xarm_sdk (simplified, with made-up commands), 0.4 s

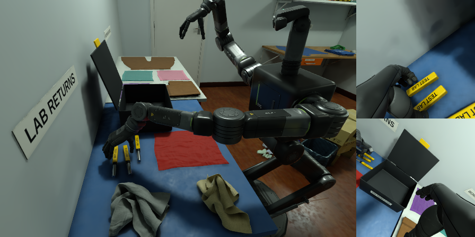R 361 -389 427, 0 0 -100, 100 0 0, 96, tips 15 -12 123, 21 106 124, 4 106 125, -13 107 122, -28 104 102. L 743 21 34, -1 0 -100, -100 -4 1, 70, tips 15 -4 124, 21 -90 125, 4 -90 125, -13 -90 122, -26 -88 110. Base. Camera 643 629 577, -19 -82 -53, -98 19 5
right.set_servo_cartesian([361.1, -389.1, 427.2, -179.9, -0.1, 90.0])
right.set_gripper_position(850)
right.move_thumb(14.9, -12.0, 123.1)
right.move_index(21.1, 105.7, 124.2)
right.move_middle(3.9, 106.3, 125.3)
right.move_ring(-12.6, 106.7, 121.6)
right.move_little(-28.2, 104.4, 102.2)
left.set_servo_cartesian([742.5, 20.8, 33.7, 179.4, -0.1, -87.9])
left.set_gripper_position(623)
left.move_thumb(14.8, -4.4, 124.1)
left.move_index(21.0, -89.9, 125.2)
left.move_middle(3.9, -89.7, 125.1)
left.move_ring(-12.5, -90.2, 121.6)
left.move_little(-26.3, -87.6, 109.5)
base.move(0.0, 0.0, 0.0)

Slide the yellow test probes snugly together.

right.set_servo_cartesian([361.2, -389.0, 427.1, -179.8, -0.1, 90.0])
left.set_servo_cartesian([742.6, 20.0, 26.5, 179.5, -0.1, -87.9])
left.set_gripper_position(640)
left.move_thumb(14.9, -3.3, 124.1)
left.move_index(21.0, -90.8, 125.2)
left.move_middle(3.9, -90.6, 125.1)
left.move_ring(-12.5, -91.1, 121.6)
left.move_little(-27.1, -92.5, 108.1)
